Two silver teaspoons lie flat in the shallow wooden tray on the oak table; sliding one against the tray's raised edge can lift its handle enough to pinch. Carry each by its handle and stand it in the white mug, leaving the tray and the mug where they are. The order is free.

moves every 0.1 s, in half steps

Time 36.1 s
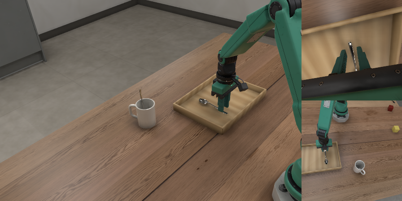C536 R557682478500600500430500429026

hold
R500502500500500500500
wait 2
R500502500
R500506500
R500508500
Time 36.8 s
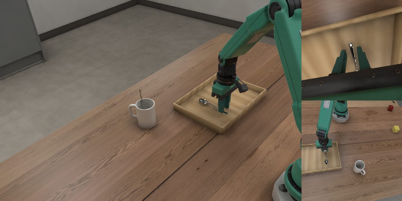C536 R557683478500600500430500429026

R499510498
R499512498
R499514498
R500514500
R500514500
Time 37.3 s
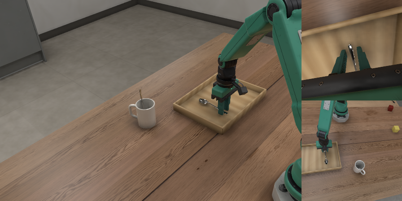C536 R557686478500600500430500429026

R500514500
R500500500
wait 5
R500500500500500500474
hold
hold
hold
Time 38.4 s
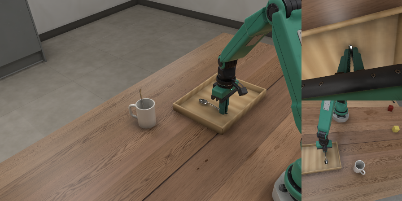C536 R557686478500600500430500429009

hold
R497488500500496500500
R494472500503492500500
R480450499511472504500
R465434499524448506500
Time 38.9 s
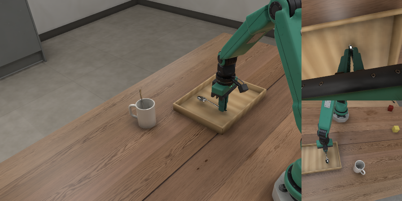C536 R555681478499600503436502423008

R451426498532428507500
R442428497539418506500
R435434495539416503500
R432438495543416500500
R429440495544416499500
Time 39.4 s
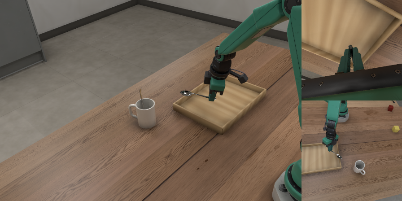C536 R542666477487595527490526404008

R428440493547416496500
R425442493547418493500
R423444493550420491500
R420444493552422490500
R420444493556424488500
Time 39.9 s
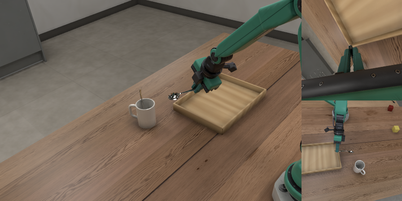C536 R527654476470583547544556430008

R418446494558426487500
R417446493561428485500
R414446492564432482500
R413446494567434482500
R411448495569438482500
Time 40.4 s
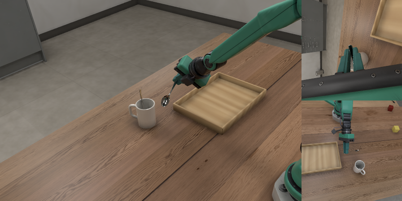C536 R511644476452565560572567484008

R410450496572442480500
R408452498575446480500
R408452500577450479500
R412458505575458480500
R417466511571464481500
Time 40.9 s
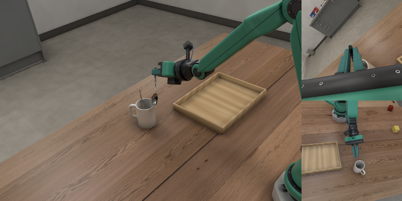C536 R490633476434536566575543551008

R432478514558474484500
R449488515542484490500
R471494512524492495500
R485498507
hold
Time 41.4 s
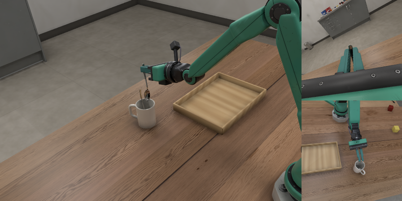C536 R482631479430524567571524566008

hold
hold
R500514500
R500532500
R500560500500500500500
R500580500
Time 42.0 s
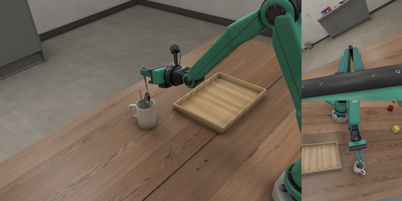C536 R482635479430524567571524566008

R500594500
R500594500
R500584500
R502570499
R500550500
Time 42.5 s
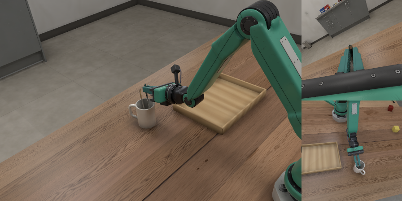C536 R482653479430524567571524566008

R500534500
R500518500
hold
hold
hold
R500500500500500500532
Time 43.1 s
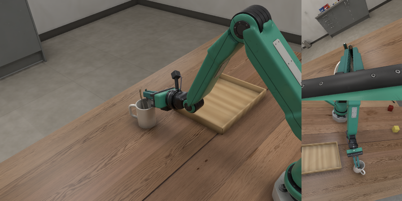C536 R482658479430524567571524566008

hold
hold
hold
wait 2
R502500499
R506496492
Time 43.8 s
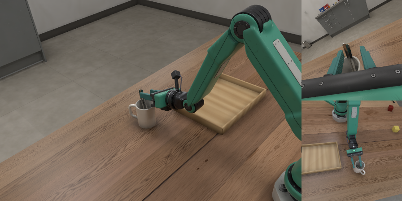C536 R482658479430524567571524566040

R515490484
R530472471
R544456459
R552440453
R552434453
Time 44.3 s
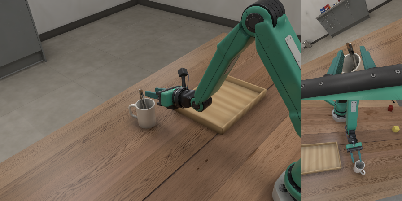C536 R489651473430524567571524566040

R547434457
R540440463
R529454472
R518470481
R511484491
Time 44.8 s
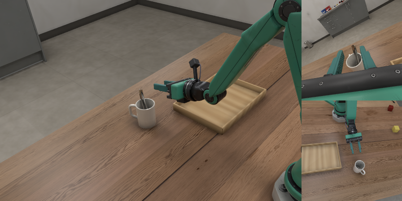C536 R496640465430524567571524566040

hold
hold
hold
hold
hold
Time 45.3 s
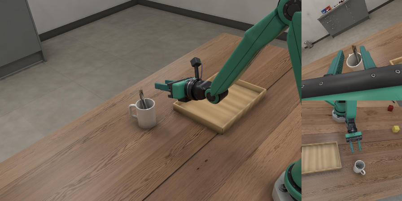C536 R497639465430524567571524566040

hold
hold
hold
hold
hold
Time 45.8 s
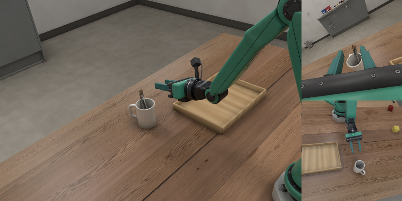C536 R497639465430524567571524566040

done
